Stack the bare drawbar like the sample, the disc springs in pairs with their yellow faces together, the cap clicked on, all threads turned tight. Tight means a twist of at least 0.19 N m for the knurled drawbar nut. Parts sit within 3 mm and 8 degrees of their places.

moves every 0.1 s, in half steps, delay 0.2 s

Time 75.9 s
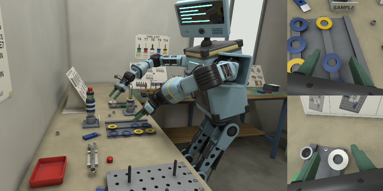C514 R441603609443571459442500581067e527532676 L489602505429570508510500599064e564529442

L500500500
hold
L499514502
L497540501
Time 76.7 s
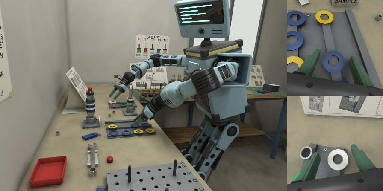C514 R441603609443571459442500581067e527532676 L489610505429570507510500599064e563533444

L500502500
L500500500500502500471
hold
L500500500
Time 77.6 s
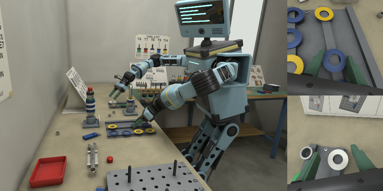C514 R441603609443571459442500581067e527532676 L489612505429570508511500599048e563535444

L497428505
L497414512e501444498
L492408528
L491414546
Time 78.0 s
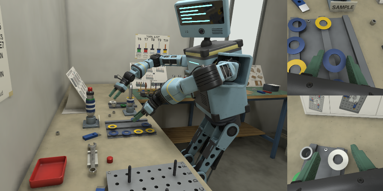C514 R441603609443571459442500581067e527532676 L489603506429570508511500599048e564530443

L489424561500498500500
L487432572
L486436578
L486436578
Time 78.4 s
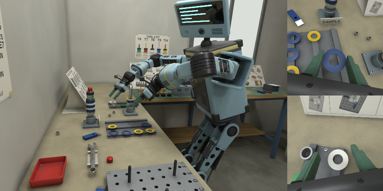C514 R441603609443571459442500581067e527532676 L487582517429570508511500599048e559519447

L486436578
L488438579e465454563
L485440580
L486444582
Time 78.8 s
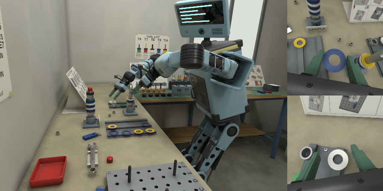C514 R441603609443571459442500581067e527532676 L484570532429570507511500599048e550510459

L484458586
L481476589
L483494579
L487508557
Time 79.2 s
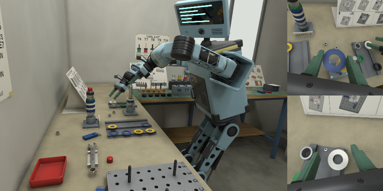C514 R441603609443571459442500581067e527533676 L481558553429570507511500599048e543503475

L492508528
L498502508
hold
hold
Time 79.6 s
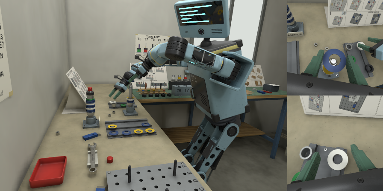C514 R441603609443571459442500581067e527533676 L478559563429570507511500599048e538503487

L500522500e499502502
L501540498e495514504
L501534498
L500520500
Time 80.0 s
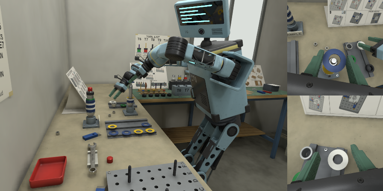C514 R441603609442571459442500581067e527532676 L478562563429570507511500599048e538504487

L500516500
L500516500
L500520500
L500528500
